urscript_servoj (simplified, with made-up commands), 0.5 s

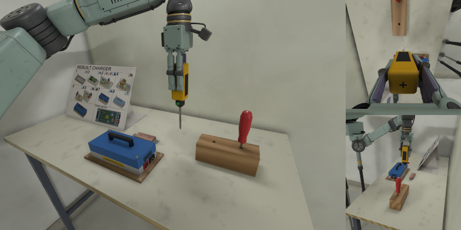R joints -35 118 75 89 61 104 27, 697 -137 1070, 0 -1 -100, -100 -3 0, 41. Torso joints 618. Base. Camera 274 -333 1182, 80 42 -43, 46 -89 -3
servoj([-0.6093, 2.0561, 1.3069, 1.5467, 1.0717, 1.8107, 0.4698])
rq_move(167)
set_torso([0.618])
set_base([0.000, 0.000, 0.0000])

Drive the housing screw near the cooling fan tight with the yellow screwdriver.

servoj([-0.9437, 1.9947, 1.1870, 1.7275, 1.0691, 1.8478, 0.6051])
rq_move(187)
set_torso([0.619])
set_base([0.000, 0.000, -0.0001])
